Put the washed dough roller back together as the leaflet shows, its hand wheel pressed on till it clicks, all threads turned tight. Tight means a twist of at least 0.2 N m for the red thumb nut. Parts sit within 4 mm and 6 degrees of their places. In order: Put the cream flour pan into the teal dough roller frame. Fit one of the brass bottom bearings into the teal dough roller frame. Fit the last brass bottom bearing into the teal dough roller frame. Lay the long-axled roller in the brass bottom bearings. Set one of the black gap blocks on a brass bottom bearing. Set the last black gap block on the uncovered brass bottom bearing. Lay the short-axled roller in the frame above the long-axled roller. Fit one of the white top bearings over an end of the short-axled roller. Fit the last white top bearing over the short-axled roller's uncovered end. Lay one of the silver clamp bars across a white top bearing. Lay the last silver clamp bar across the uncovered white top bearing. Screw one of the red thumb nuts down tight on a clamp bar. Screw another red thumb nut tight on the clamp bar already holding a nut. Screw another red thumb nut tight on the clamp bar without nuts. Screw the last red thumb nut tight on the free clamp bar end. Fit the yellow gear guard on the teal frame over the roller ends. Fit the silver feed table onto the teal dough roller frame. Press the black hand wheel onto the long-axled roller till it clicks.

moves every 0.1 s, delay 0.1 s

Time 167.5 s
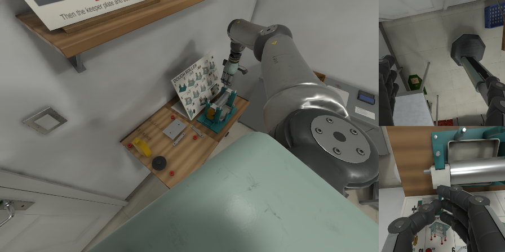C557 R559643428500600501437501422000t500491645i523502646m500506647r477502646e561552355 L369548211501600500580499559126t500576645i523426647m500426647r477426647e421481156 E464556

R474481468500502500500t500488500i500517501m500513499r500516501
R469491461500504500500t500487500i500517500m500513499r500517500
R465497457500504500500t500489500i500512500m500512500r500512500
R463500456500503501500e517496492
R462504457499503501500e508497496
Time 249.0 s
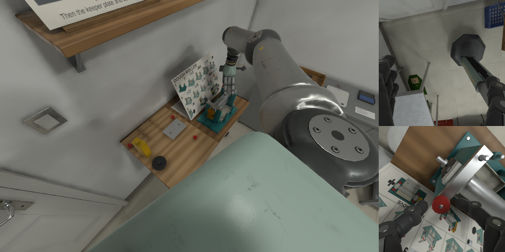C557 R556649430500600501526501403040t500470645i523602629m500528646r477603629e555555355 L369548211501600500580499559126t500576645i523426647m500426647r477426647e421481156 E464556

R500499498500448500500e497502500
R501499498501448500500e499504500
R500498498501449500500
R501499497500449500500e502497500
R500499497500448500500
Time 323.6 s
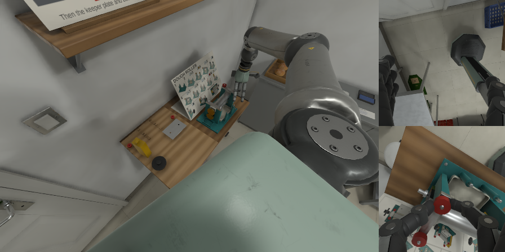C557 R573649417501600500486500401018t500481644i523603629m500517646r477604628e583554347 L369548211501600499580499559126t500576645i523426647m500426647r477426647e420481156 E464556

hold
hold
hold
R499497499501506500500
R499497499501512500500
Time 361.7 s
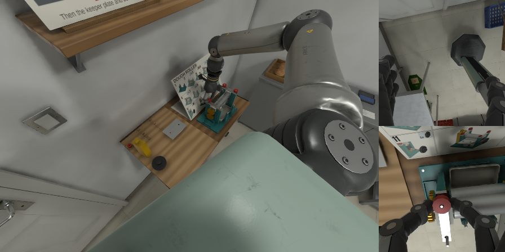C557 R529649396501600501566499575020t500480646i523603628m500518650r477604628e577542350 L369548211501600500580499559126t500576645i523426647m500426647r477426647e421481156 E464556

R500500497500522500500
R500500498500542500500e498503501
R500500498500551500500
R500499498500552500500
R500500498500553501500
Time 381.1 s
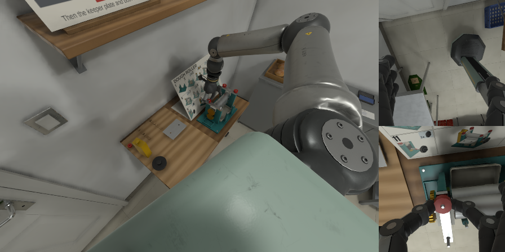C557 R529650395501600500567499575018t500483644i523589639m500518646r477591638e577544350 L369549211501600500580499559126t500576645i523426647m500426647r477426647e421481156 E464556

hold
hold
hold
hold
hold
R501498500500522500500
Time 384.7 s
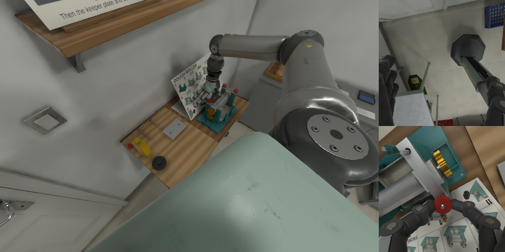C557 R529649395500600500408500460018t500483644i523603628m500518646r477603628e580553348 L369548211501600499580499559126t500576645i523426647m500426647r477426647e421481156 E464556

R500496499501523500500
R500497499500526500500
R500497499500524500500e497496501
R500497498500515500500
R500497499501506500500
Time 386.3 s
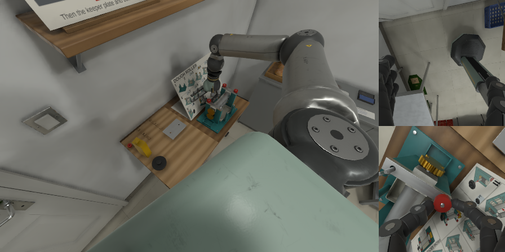C557 R528649396500600500400500498024t500480644i523603628m500521646r477603628e580553349 L369548211501600500580499559126t500576645i523426647m500426647r477426647e421481156 E464556

Rt500489500i500499500m500509500
Rt500492500m500506500r500500501
R500497498t500495500
R497485497i500501500e499489501
R494473495500499500500t500500501i500500501e498478501
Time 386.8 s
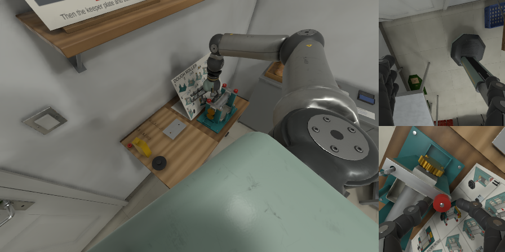C557 R528648395501600500400501498040t500471644i523602629m500528646r477603629e580552349 L369548211501600500580499559126t500576645i523426647m500426647r477426647e421481156 E464556

R489477493500493500500i500500501e494481502
R486489491500486500500e491489503
R482497490500483500500e490497504
R478498489500482501500
R476499488499481501500i500501499
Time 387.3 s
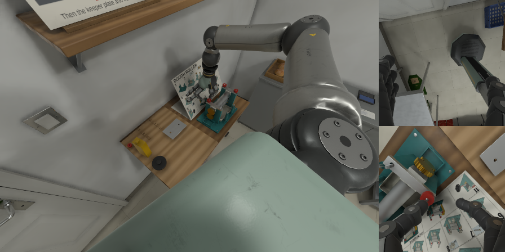C557 R519640391500600500403500474040t500471645i523602630m500528646r477602630e576545350 L369548211501600500580499559126t500576645i523426647m500426647r477426647e421481156 E464556

R476500487500481501500
R476499486500481501500
R477499486500482501500
R476499487500482501500
R476499487500482501500
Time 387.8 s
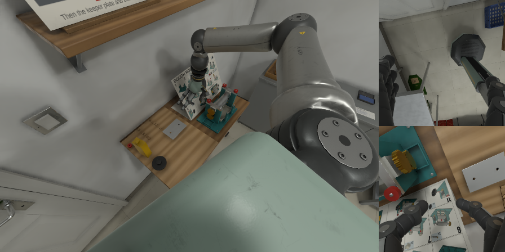C557 R506641384499600500419499442040t500471645i523601630m500528646r477602630e569545353 L369549211501600500580499559126t500576645i523426647m500426647r477426647e421481156 E464556

R476500487500481501500e482495504
R476501488500481501500
R476500489500482501500
R475501489500482501500
R475504490500481501500
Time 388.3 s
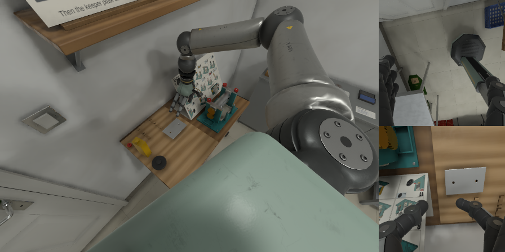C557 R493640379497600499441497419040t500471645i523601630m500528646r477602630e561542354 L369547211501600500580499559126t500576645i523426647m500426647r477426647e422480157 E464556

R474505491501482501500
R468508492501487501500
R461511493500492502500
R459514495500494502500
R458516497500495502500
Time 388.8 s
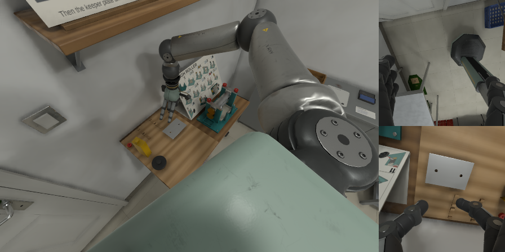C557 R475645375496600498464497407040t500471645i523601630m500528646r477602630e546544356 L369547211501600500580499559126t500576645i523426647m500426647r477426647e422480157 E464556

R459518499500495502500
R460518500500495502500
R460518499500495501500
R460518499501495502500
R459518499501495502500
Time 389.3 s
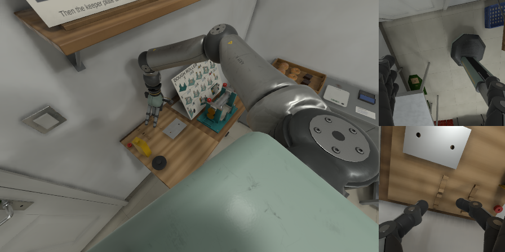C557 R452655374494600497473495404040t500471645i523601630m500528646r477602630e523551353 L369547211501600500580499559126t500576645i523426647m500426647r477426647e422480156 E464556

R460518499501495502500
R460518494501495502500
R463518488501495501500
R465517480
R468516474501498501500
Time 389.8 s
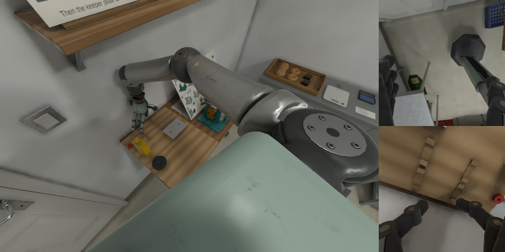C557 R429666370492600497482495402040t500471645i523601630m500528646r477602630e499561342 L369547211501600500580499559126t500576645i523426647m500426647r477426647e422480156 E464556

R471515470501498501500
R473514469501498501500
R475513469501496501500
R479511470501493501500
R486507472501488500500
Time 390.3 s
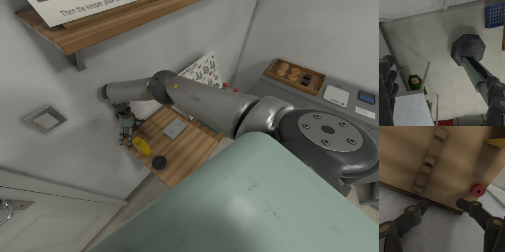C556 R412675352490599497490496401040t500471645i523601630m500528646r477602630e482570326 L369547211501600500580499559126t500576645i523426647m500426647r477426647e422480157 E464556

R493504475501484500500
R497501479501482501500
R500500480501482501500e499493500
R501500482501484501500e498494499
R500500484501486501500e497496498
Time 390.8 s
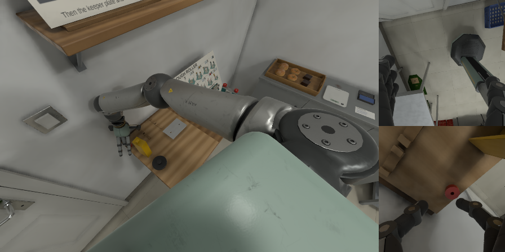C557 R409677340491600496522498402040t500471645i523601630m500528646r477602630e480569324 L369548211501600500581499559126t500576645i523426647m500426647r477426647e422481156 E464556

R500500490500492500500
hold
hold
R503499501
R503500500500500501500
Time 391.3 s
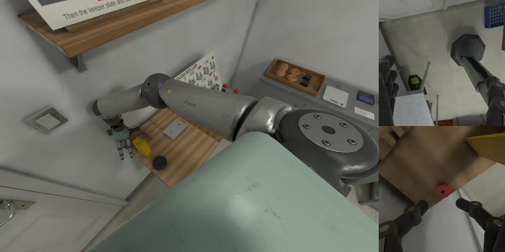C556 R409678338491600496529498404040t500471645i523601630m500528646r477602630e480569324 L369549211501600500580499559126t500576645i523426647m500426647r477426647e422481156 E464556

R504509499
R505518498
R504519497
R503515498
R502508499
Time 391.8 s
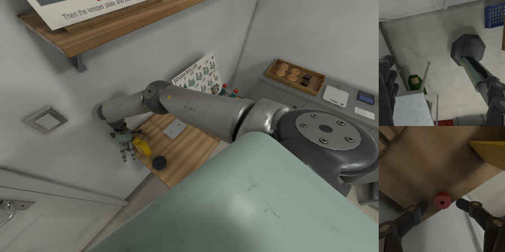C556 R410685338491599496529498404040t500471645i523601630m500528646r477602630e480573322 L369549211501600500580499559126t500576645i523426647m500426647r477426647e422481156 E464556

R502502500
Rt500499500
hold
Rt500502500m500499500
Rt500505500m500496500
hold
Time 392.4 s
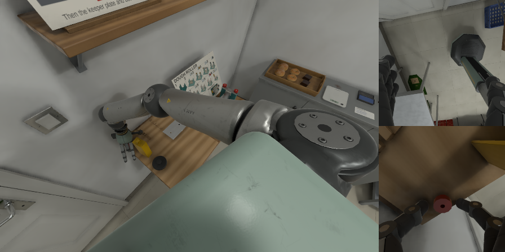C556 R409686338490599496529499404038t500472645i523601630m500527646r477602630e479575321 L369549211501600500580499559126t500576645i523426647m500426647r477426647e422481156 E464556

Rt500505500m500496500
Rt500505500m500496500
Rt500505500m500496500
Rt500505500m500496500
Rt500505500m500496500
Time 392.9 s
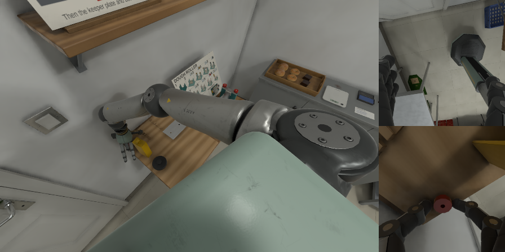C556 R409686338490599496529499404027t500477645i523601630m500521646r477602630e479575321 L369549211501600500580499559126t500576645i523426647m500426647r477426647e422481156 E464556

Rt500505500m500496500
Rt500505500m500499500
Rt500504499i500501499m500495499r500501499
Rt500507497i500498502m500489496r500498502
Rt500510496i500494505m500483494r500494505
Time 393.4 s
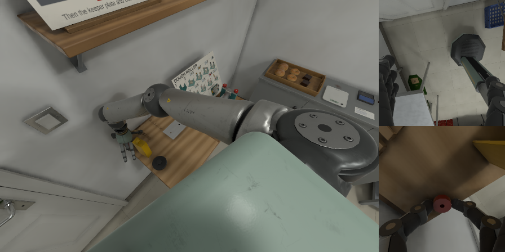C556 R409686338490599496529499404023t500479645i523601631m500520647r477601630e479575321 L369549211501600500580499559126t500576645i523426647m500426647r477426647e422481156 E464556

Ri500492506r500492506
Rt500511496i500492506r500492506
Ri500493505r500493505
Ri500493504r500493504
Ri500493504r500493504
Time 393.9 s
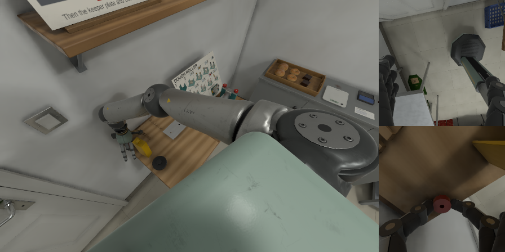C556 R409686338490599496529499404021t500480644i523590639m500518646r477590639e479575321 L369549211501600500580499559126t500576645i523426647m500426647r477426647e422481156 E464556

R502498499i500494503r500494504
R502490500i500493504r500493504
R502481503500502500500
R503479514499511500500i500494503r500498501
R505482523498521499500i500497501r500498500
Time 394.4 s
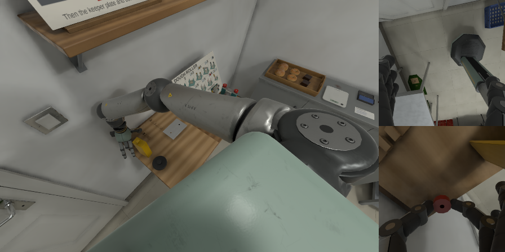C556 R410680340490599496522498402020t500480644i523581644m500519646r477581644e481571324 L369549211501600500580499559126t500576645i523426647m500426647r477426647e422481156 E464556

R510485533498527499500
R515486538498528499500i500499500r500498501
R524485539499519499500r500498501
R531483535500508500500
R535482533
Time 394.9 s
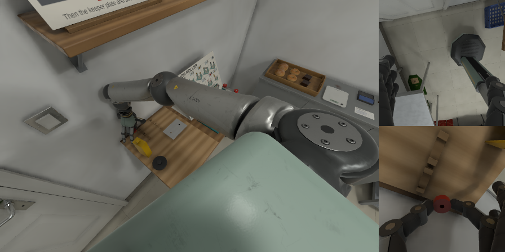C556 R417673358491600497485496401020t500480644i523578645m500519646r477579645e484570328 L369549211501600500580499559126t500576645i523426647m500426647r477426647e422481156 E464556

R537482533499501500500
R538482527499498500500
R540482521500492500500
R545483511501484499500e539476525
R548484503501477499500
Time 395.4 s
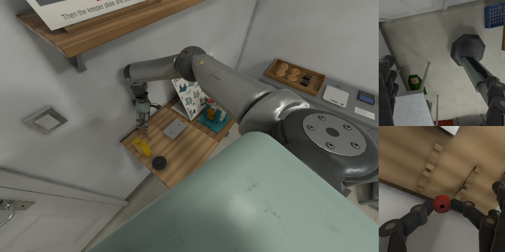C557 R440663374492600497496496400020t500480644i523578645m500519646r477578645e508558347 L369549211501600500580499559126t500576645i523426647m500426647r477426647e422481156 E464556

R550484499500474499500
R550484499500474499500
R550484499500474499500
R549484499500474499500
R549484499500474500500
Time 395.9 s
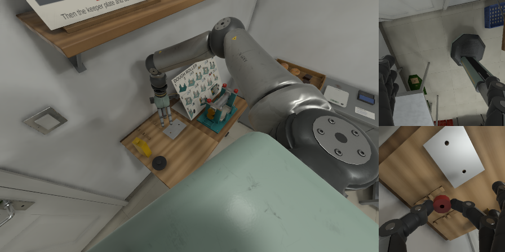C557 R464656374495600495540497408020t500480644i523578645m500519646r477578645e527548354 L369548211501600500580499559126t500576645i523426647m500426647r477426647e421481156 E464556

R548485499500474500500e542488503
R549484500500474499500e542492501
R548484500500474499500e542494499
R548484500500474500500e540494496
R547485500499474500500e538489493
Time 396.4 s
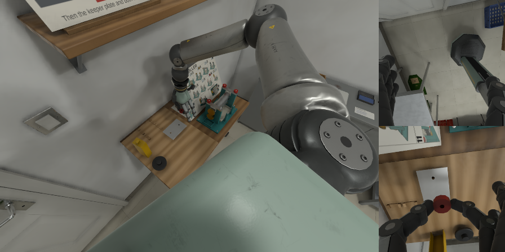C557 R492647375498600494581498442020t500480644i523578645m500519646r477578645e556540355 L369549211501600500580499559126t500576645i523426647m500426647r477426647e421481156 E464556

R548484500499473499500e535489492
R547485501500474499500e536490490
R547488503499474500500
R547492504499474500500
R548495508499473500500e530506489
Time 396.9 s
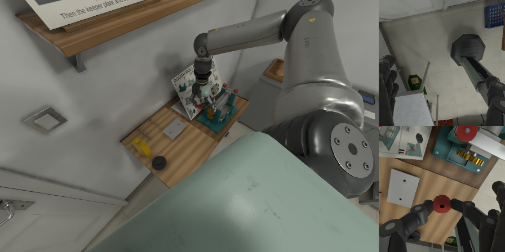C557 R516640376502600493599497483020t500480644i523578645m500519646r477578645e573536350 L369548211501600500580499559126t500576645i523426647m500426647r477426647e421481156 E464556

R549499511499473500500e528509489
R547500512499474500500
R545501510499475500500
R535507507499480500500
R522512505499487500500
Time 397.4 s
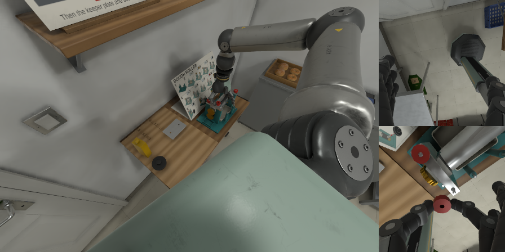C557 R542641382505600492594498533020t500480644i523578645m500519646r477578645e590540343 L369548211501600500580499559126t500576645i523426647m500426647r477426647e420481156 E464556

R511508502500494499500
R503502500
hold
R500499498500500500500
hold
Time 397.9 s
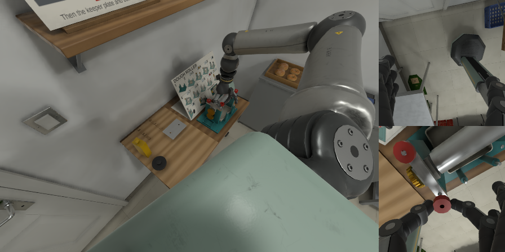C557 R546643383506600492592498539020t500480644i523578645m500519646r477578645e590541343 L369549211501600500580499559126t500576645i523426647m500426647r477426647e421481156 E464556

Rt500510497i500506497m500484494r500506497
Ri500507497r500507497
Ri500507496r500507496
Ri500507496r500507496
Ri500507496r500507496
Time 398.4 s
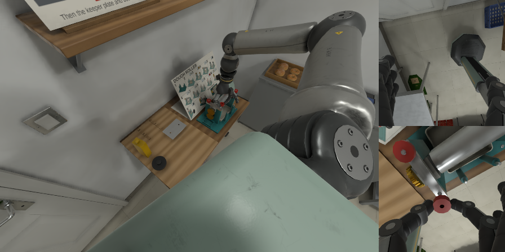C557 R545643383506600492592498539020t500480645i523584642m500518646r477585642e590541343 L369548211501600500580499559126t500576645i523426647m500426647r477426647e420481156 E464556

Ri500507496r500507496
Ri500506496r500506496
Ri500506496r500506495
hold
hold
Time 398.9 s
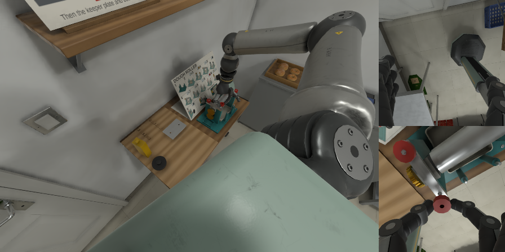C557 R545643383506600492592498539020t500480645i523595635m500518646r477595635e590541343 L369548211501600500580499559126t500576645i523426647m500426647r477426647e420481156 E464556

hold
hold
R499500499
hold
R500499498
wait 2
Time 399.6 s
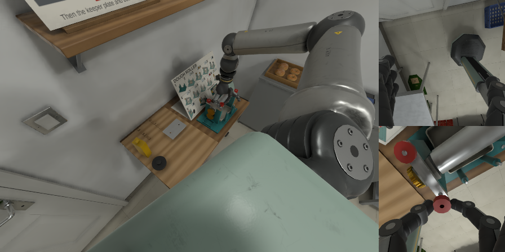C557 R545643383506599492592498539020t500480645i523596635m500518646r477597634e590541343 L369548211501600500580499559126t500576645i523426647m500426647r477426647e421481156 E464556

R500500498502500501500
R500500497505499503500
R500500497506499503500
R500500498505500503500e513509492
R500500499
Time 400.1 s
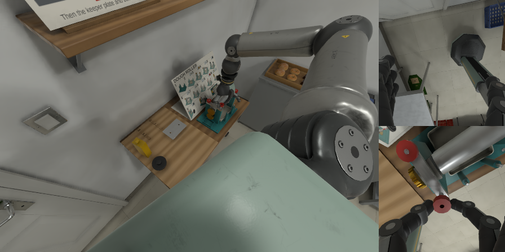C557 R545644383502600498592498539020t500480645i523596635m500518646r477597634e596544339 L369548211501600500580499559126t500576645i523426647m500426647r477426647e421481156 E464556

R501501499
R500503500e500506501
R500504499
R501503498
hold
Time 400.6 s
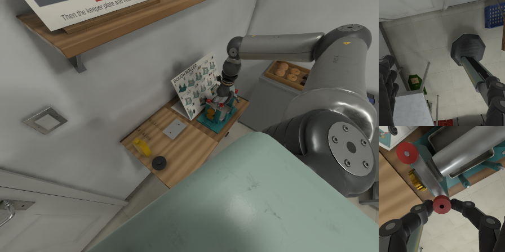C557 R545645383501600500592499539020t500480645i523596635m500518646r477597634e597546339 L369549211501600499580499559126t500576645i523426647m500426647r477426647e420481156 E464556

hold
R501502498500500500500
R501501498
R501499498
R501497498
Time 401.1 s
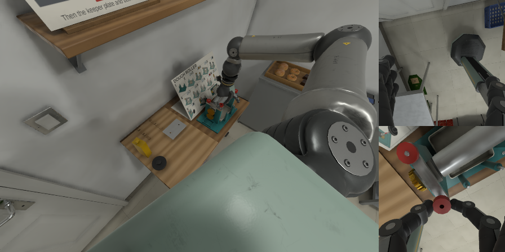C556 R545645383501600500592499539020t500480645i523596635m500518646r477597634e597546339 L369549211501600500580499559126t500576645i523426647m500426647r477426647e420481156 E464556

R501497498
R501498497
R501499497
R501500498
R500502499
